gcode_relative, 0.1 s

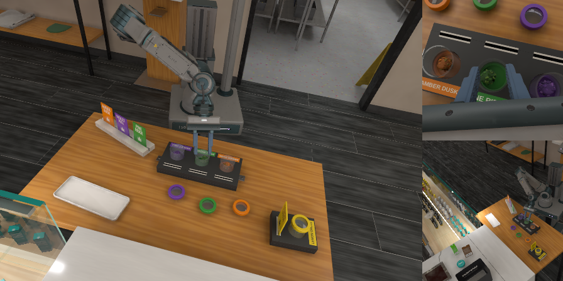R 489 5 77, 59 2 -81, 5 -100 0, 37. Camera 1151 -70 748, -72 11 -68, 5 99 10

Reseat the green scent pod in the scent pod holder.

G91 G1 X0.0 Y0.0 Z0.0 A0.0 B0.0 C0.0 S67.8
